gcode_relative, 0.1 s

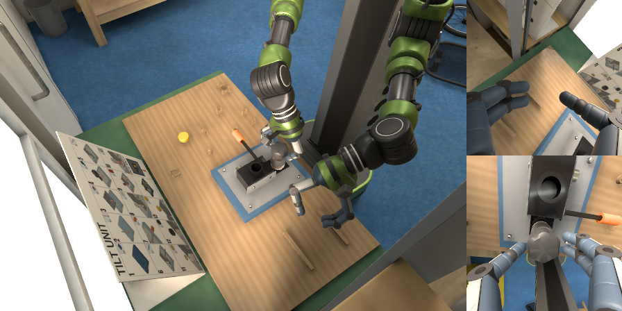R 423 180 119, 3 -9 -100, 25 -96 9, 55, tips 0 -37 145, 12 36 146, -12 36 146. L 518 413 203, 60 26 -76, 63 -74 24, 40, tips 0 29 130, 12 -28 130, -12 -28 131. Base. Camera 792 575 886, -27 -49 -83, -85 53 -4

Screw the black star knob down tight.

T1 G91 G1 X0.2 Y0.2 Z-0.7 A0.1 B-0.2 C11.7 S56.1
T2 G91 G1 X0.0 Y0.0 Z0.0 A0.0 B0.0 C0.0 S39.7
